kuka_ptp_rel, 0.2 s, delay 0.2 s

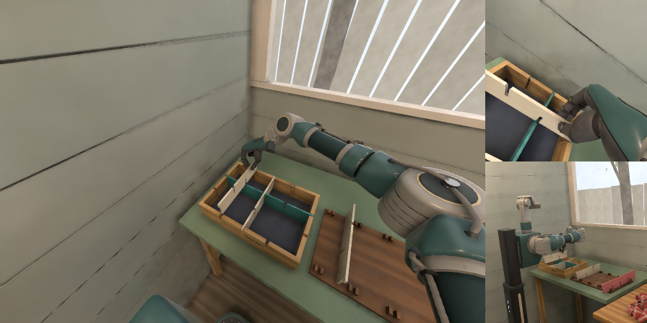R joints 91 -2 -94 61 118 -56 -35, 529 254 140, -9 3 -100, -3 100 3, 1, tips 14 38 124, 23 54 125, 6 54 125, -10 42 56, -22 42 51. Torso joints 663. Base. Camera 126 43 572, 64 39 -67, 52 -86 0

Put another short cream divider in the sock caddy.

PTP_REL {A1 -0.46, A2 -0.02, A3 -0.10, A4 -0.01, A5 -0.29, A6 0.28, A7 -0.13}
GRIP(0.0)
